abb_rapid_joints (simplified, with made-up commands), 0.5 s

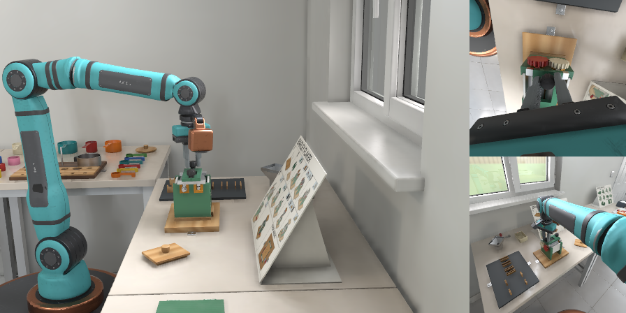R joints -2 -10 109 0 81 56, 550 13 160, 0 0 -100, 82 58 0, 24. Camera 1094 -1551 586, -25 94 -24, 97 25 -2
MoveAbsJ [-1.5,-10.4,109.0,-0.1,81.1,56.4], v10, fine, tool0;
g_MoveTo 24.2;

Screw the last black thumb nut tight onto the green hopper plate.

MoveAbsJ [-1.6,-10.3,109.2,-0.1,81.0,126.4], v10, fine, tool0;
g_MoveTo 0.0;
